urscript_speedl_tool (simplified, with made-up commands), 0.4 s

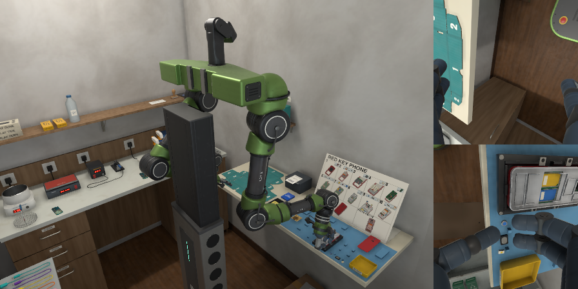R 434 983 1027, 28 95 12, 70 -28 66, 12, tips 0 -14 129, 12 15 130, -12 14 131. L -33 921 1381, 34 89 30, -66 45 -60, 126, tips 0 75 145, 12 -74 147, -12 -74 147. Base. Camera 1931, -2 41 91, 100 6 0

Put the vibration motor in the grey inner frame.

right: speedl(in_tool([-0.004, 0.003, 0.004, -0.06, -0.13, 1.07]), a=5)
right: rq_move(238)
right: set_thumb([0.000, 0.003, -0.002])
right: set_index([0.000, -0.003, -0.002])
right: set_middle([0.000, -0.002, -0.002])
left: speedl(in_tool([0.000, 0.000, 0.000, 0.00, 0.00, 0.00]), a=5)
left: rq_move(0)
left: set_thumb([0.000, 0.000, 0.000])
left: set_index([0.000, 0.000, 0.000])
left: set_middle([0.000, 0.000, 0.000])
set_base([0.000, 0.000, 0.000])
